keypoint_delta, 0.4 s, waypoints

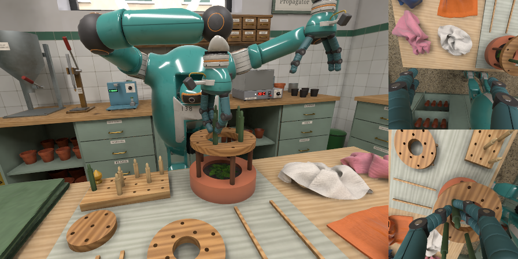R 50 140 459, -1 100 4, -51 -4 86, 3, tips 0 -10 146, 12 8 147, -12 13 147. L 380 3 611, 0 100 0, -98 0 -19, 126, tips 0 75 145, 12 -74 147, -12 -74 147. Base. Camera 1160, -1 30 95, 100 4 0

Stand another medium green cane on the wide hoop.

R499501501508499487496499508t500492500i500508500m500507500 L499500500500499500500500500 B500500500
